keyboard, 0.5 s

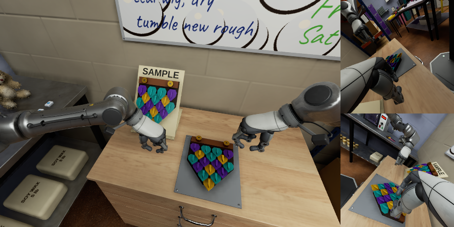R 245 452 311, -2 100 -5, -94 0 35, 5, tips 17 35 122, 19 66 124, 7 47 80, -11 43 71. L -61 533 355, 0 100 0, -97 0 24, 5, tips 17 -36 122, 18 -67 124, 7 -47 80, -11 -44 71. Base. Camera 636, 0 69 72, 100 0 0

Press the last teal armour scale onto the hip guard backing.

R> d14 f3 s17 middle 0 0 1 L> x1
